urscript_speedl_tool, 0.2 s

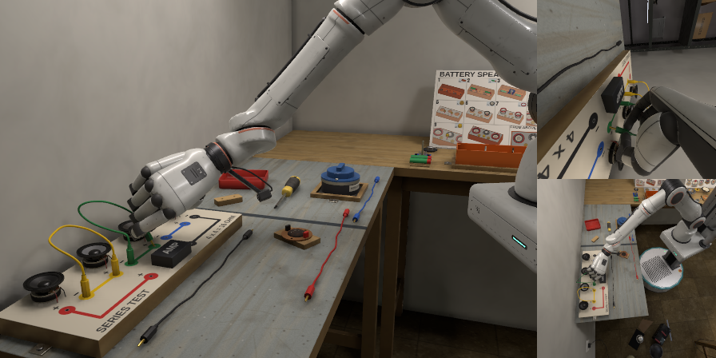R -257 371 889, -74 64 21, -34 -8 -94, 0, tips 25 52 154, 27 79 157, 9 64 89, -15 61 79, -32 60 72. Base. Camera 1232, -1 29 96, 100 2 0

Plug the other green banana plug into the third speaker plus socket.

speedl(in_tool([0.013, -0.010, -0.007, 0.00, 0.00, 0.00]), a=5)
rq_move(255)
set_thumb([0.000, 0.000, 0.000])
set_index([0.000, 0.000, 0.000])
set_middle([0.000, 0.000, 0.000])
set_ring([0.000, 0.000, 0.000])
set_little([0.000, 0.000, 0.000])
set_base([0.000, 0.000, 0.00])
